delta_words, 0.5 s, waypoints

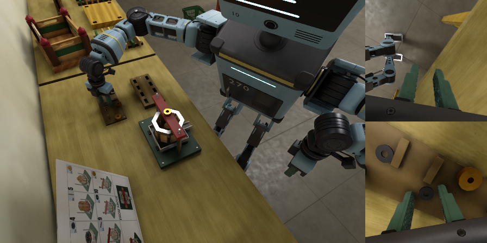R -356 724 675, 0 100 0, 93 0 -36, 38. L 363 584 269, 0 100 0, -68 0 -73, 24. Base. Camera 1566, 2 79 61, 100 -3 0

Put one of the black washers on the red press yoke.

R down 4 tipaway 0 close 38 L right 0 ccw 1 B500500500
